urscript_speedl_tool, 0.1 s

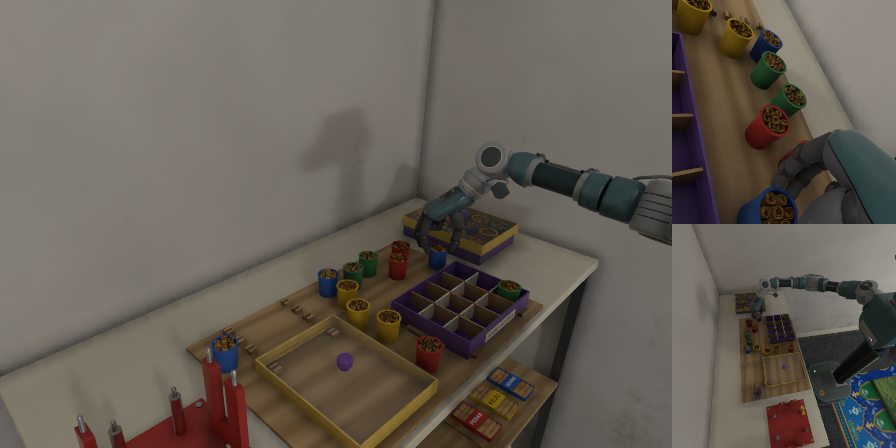R 235 500 941, 1 100 0, -100 1 1, 37, tips 15 19 125, 24 71 126, 6 71 126, -10 40 66, -21 39 59. Base. Camera 1412, 1 43 90, 100 -2 0

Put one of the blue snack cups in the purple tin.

speedl(in_tool([0.016, -0.005, -0.165, -0.08, -0.02, -0.02]), a=5)
rq_move(198)
set_thumb([-0.001, 0.036, -0.009])
set_index([0.000, 0.000, 0.000])
set_middle([0.000, -0.014, -0.009])
set_ring([0.000, -0.001, -0.015])
set_little([0.003, -0.005, -0.014])
set_base([0.000, 0.000, 0.00])
